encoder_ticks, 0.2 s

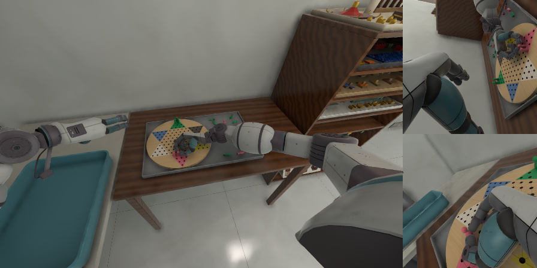R joints 60 51 -64 86 142 -36 -21, 664 -132 44, -32 85 -41, 94 35 -1, 0, tips 24 43 134, 27 71 136, 9 56 78. L joints 63 52 -42 115 80 -40 -67, 730 112 266, 72 -24 -66, 12 97 -22, 119, tips 21 14 152, 30 -130 154, 6 -130 154. Torso joints 481. Base. Camera 187 -35 684, 62 -30 -72, -44 -90 0
2730,2633,1322,3031,3665,1634,1814,0,24,43,134,27,71,136,9,56,78,2764,2634,1566,3351,2956,1596,1285,119,21,14,152,30,-130,154,6,-130,154,481,0,0,2048

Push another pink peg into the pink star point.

2730,2633,1322,3031,3665,1634,1814,1,24,43,133,27,72,135,9,56,78,2764,2634,1566,3351,2956,1596,1285,119,21,13,152,30,-130,154,6,-130,154,480,0,0,2048
